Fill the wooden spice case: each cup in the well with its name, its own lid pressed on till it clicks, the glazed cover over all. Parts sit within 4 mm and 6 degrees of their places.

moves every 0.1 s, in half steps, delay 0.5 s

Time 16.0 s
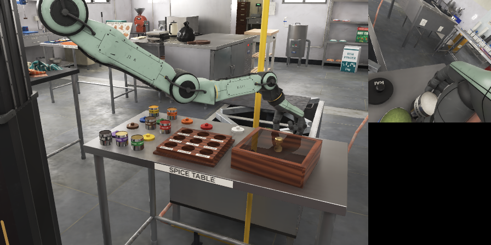C521 R603626552500600500599500516048t520523649i531590650m508590650r486548580e496564506

Rt502518496i499491498r500500496
Rt502519496i499488498m499490498r500500497
Rm500490498r500500497
Rr500501497
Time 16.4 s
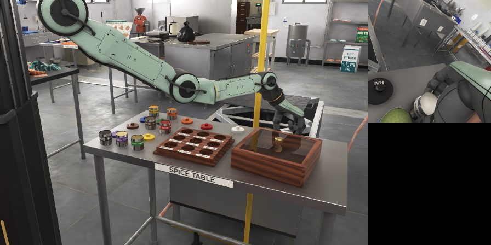C521 R603626552500600500599500516045t519524649i531587650m508587650r486548579e496564506

R500500500t501519496i499489498r500501497
hold
Rr500501497
R500498500
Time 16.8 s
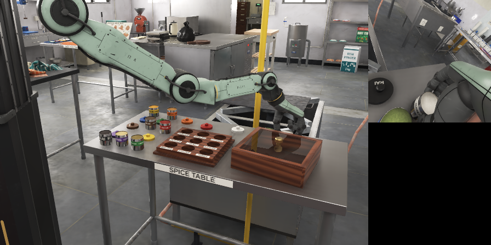C521 R603627552500600500599500516042t520525649i531587650m508586650r486548574e496564506

R500490500
R500460500r500501498
R496430499
R484414496
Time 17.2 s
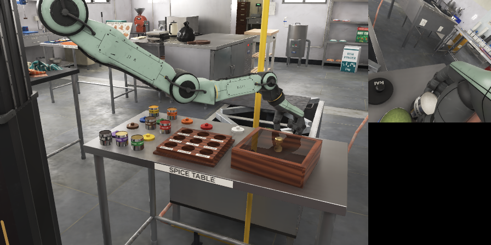C521 R603627552500600500599500516042t519525649i531586650m508586650r486549571e496564506

R471414493
R453432489
R440456486
R428472483
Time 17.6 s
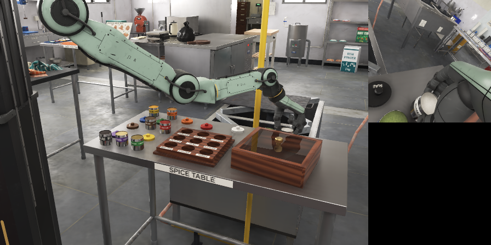C521 R603621552500600500599500516042t519525649i531586650m508586650r486551568e496564505

R416484480
R405494477
R396502477
R394502477
